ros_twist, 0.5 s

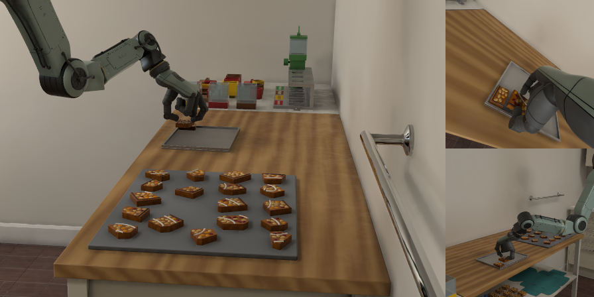R 529 388 36, 0 0 -100, 93 -36 0, 22, tips 23 28 129, 23 84 131, 8 54 76, -13 51 67. Base. Camera 331 -1643 513, 15 95 -26, 99 -15 1

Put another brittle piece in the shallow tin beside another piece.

twist: {linear: {x: 0.000, y: 0.000, z: -0.010}, angular: {x: 0.00, y: 0.00, z: 0.02}}
gripper: {position: 0.006}
thumb: {thumb_x: 0.000, thumb_y: 0.000, thumb_z: 0.000}
index: {index_x: 0.000, index_y: 0.000, index_z: 0.000}
middle: {middle_x: 0.000, middle_y: 0.000, middle_z: 0.000}
ring: {ring_x: 0.000, ring_y: 0.000, ring_z: 0.000}
cmd_vel: {linear: {x: 0.000, y: 0.000}, angular: {z: 0.000}}
